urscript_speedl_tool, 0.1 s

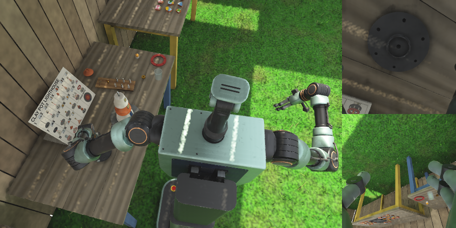R 621 1091 701, -24 92 32, -81 -1 -59, 84, tips 0 -51 145, 12 50 147, -12 49 146. L -443 1359 547, 0 100 0, 18 0 -98, 126, tips 0 88 137, 12 -86 139, -12 -87 138. Base. Camera 1444, 0 87 50, 100 0 0

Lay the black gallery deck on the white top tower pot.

speedl(in_tool([0.000, 0.000, 0.000, 0.00, 0.00, 0.00]), a=5) # right
rq_move(86) # right
set_thumb([0.000, 0.000, 0.000]) # right
set_index([0.000, 0.000, 0.000]) # right
set_middle([0.000, 0.000, 0.000]) # right
speedl(in_tool([-0.002, 0.001, 0.104, 0.00, 0.00, 0.00]), a=5) # left
rq_move(0) # left
set_thumb([0.000, 0.000, 0.000]) # left
set_index([0.000, 0.000, 0.000]) # left
set_middle([0.000, 0.000, 0.000]) # left
set_base([0.000, 0.000, 0.00])
